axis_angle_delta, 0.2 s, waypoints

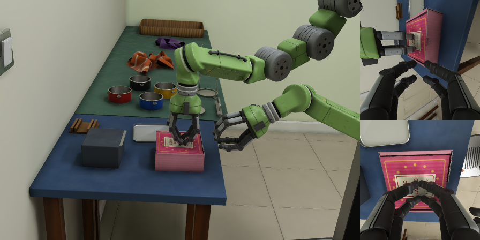R 616 -12 76, 3 -1 -100, -99 12 -3, 0, tips 19 -8 146, 18 4 146, -18 8 146, -18 -5 146. L 516 55 106, 83 -10 -54, -54 7 -84, 14, tips 19 15 147, 18 -15 147, -18 -15 147, -18 15 147. Base. Camera 821 1095 652, -16 -90 -42, -99 15 5

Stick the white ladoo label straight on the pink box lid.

right position: -0.2 0.2 -0.6; rotation: 0.31 0.94 -0.17 0.1; thumb: 0.0 0.3 -0.1; index: 0.0 -0.4 -0.2; middle: 0.0 -0.4 -0.2; ring: 0.0 0.6 -0.3
left position: 0.1 0.0 0.0; gripper: 1.4; thumb: 0.0 0.0 0.0; index: 0.0 0.0 0.0; middle: 0.0 0.0 0.0; ring: 0.0 0.1 0.0
base: 0.0 0.0 0.0
